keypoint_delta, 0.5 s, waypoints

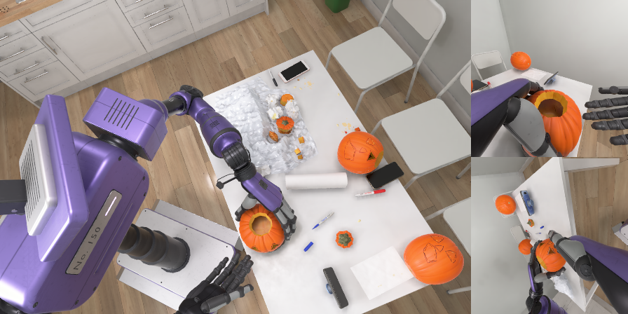R -257 1265 122, 37 -42 83, 50 84 20, 27, tips 97 182 130, 42 223 197, 7 248 199, -26 224 196, -68 210 155. L -133 1393 280, -21 81 -54, -93 -1 36, 168, tips 19 20 212, 36 -200 206, 5 -200 209, -22 -194 207, -48 -187 176. Camera 1489, -16 91 40, 99 17 0

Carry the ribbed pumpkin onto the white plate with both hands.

R506479489498496498502504500t500500500m500500500r500500500l500500500 L499501499501501501501499501t500504497i500496496m500496497r500496497l500496497
